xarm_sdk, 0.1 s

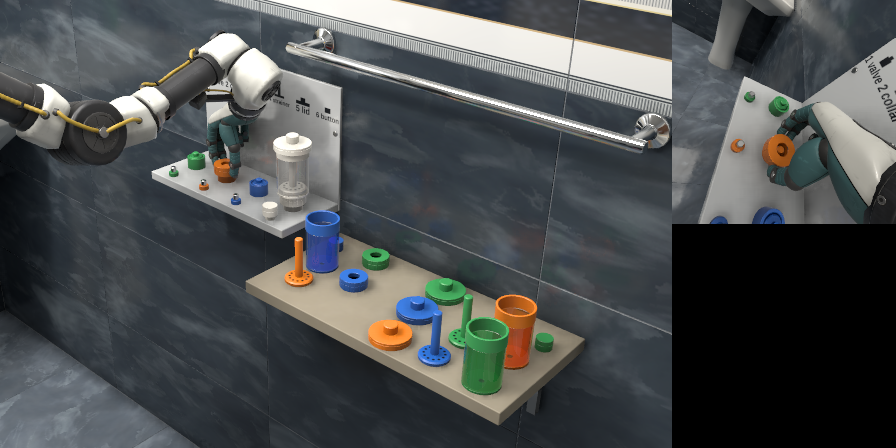R 581 -344 91, 0 0 -100, 54 84 0, 43, tips 15 17 124, 24 75 126, 6 75 126, -10 40 66, -21 39 59. Base. Camera -695 -1192 760, 80 39 -46, 44 -90 2
arm.set_servo_cartesian([581.4, -344.0, 90.8, -180.0, -0.1, 147.3])
arm.set_gripper_position(379)
arm.move_thumb(15.1, 17.2, 124.4)
arm.move_index(23.5, 75.4, 125.7)
arm.move_middle(6.4, 74.6, 125.6)
arm.move_ring(-9.9, 40.2, 65.6)
arm.move_little(-21.2, 38.7, 59.3)
base.move(0.0, 0.0, 0.0)

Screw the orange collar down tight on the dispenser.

arm.set_servo_cartesian([581.3, -343.7, 91.6, -180.0, -0.2, 157.3])
arm.set_gripper_position(357)
arm.move_thumb(15.1, 21.2, 123.4)
arm.move_index(23.5, 73.4, 124.7)
arm.move_middle(6.4, 72.6, 124.6)
arm.move_ring(-9.9, 40.1, 65.1)
arm.move_little(-20.9, 38.7, 59.3)
